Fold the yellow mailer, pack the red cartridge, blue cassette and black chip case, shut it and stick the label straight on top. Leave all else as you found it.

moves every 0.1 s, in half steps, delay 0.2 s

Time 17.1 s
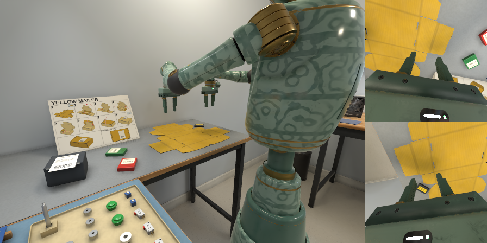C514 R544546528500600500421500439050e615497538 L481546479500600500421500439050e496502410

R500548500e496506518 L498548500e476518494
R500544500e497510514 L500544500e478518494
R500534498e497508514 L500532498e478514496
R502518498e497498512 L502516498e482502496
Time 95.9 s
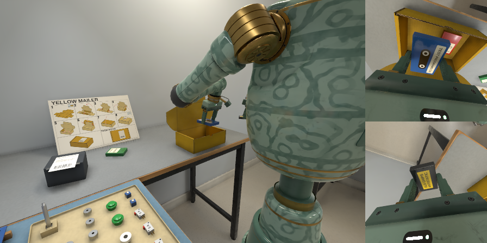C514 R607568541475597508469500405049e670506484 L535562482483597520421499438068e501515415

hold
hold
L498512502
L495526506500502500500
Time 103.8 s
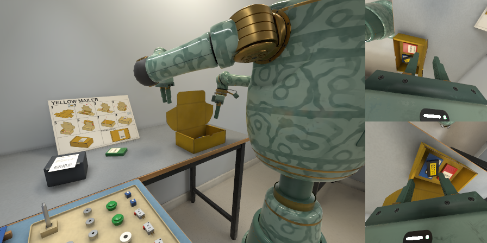C514 R552552492483598488481485403060e634501489 L478530468511599508440500580035e471493394

R544444581510470501500
R530442589521468508496
R519444590529468511500
R512446588531468513496
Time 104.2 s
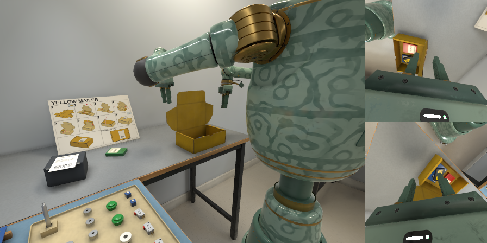C514 R563540508487598486504486401050e639494492 L478530468511599508440500580035e471493393

R491454567525466510500
R472466541516464504496
R443484505504460496500
R424498475497458492496
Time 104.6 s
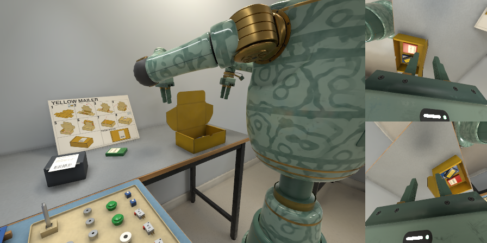C514 R564530524481598500527505404046e639491493 L479530468511599508440500580035e471493393

R429504465495462491500
R445504469495472491497
R470502481496486496500
hold
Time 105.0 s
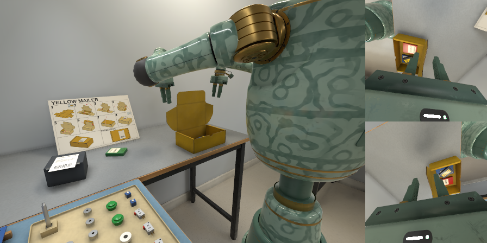C514 R549529521487599493557502418035e617486488 L478530468511599508440500580035e471493393

hold
hold
R498512498 L502512504
R496528498500500500497 L501526508500502500497
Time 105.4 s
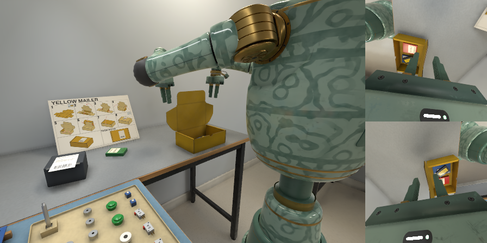C514 R547529519489599492560500420035e615486487 L479530468511599508440500580035e471493394

R494542497 L503540510e513532507
R494550497500500500497 L505550511502502500497
R494554495 L505556507
R495552493500500500497 L506552505500500500497
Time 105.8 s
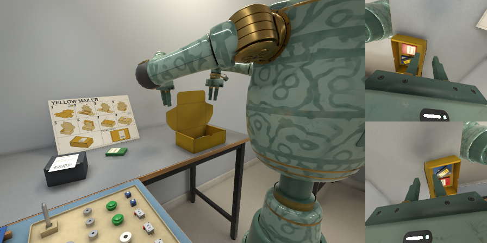C514 R546536519489599492560500420029e614490486 L479537470511599508441500580029e474499395

R494544495 L506544503
R496532498 L506532503
R500516498 L504516500
hold
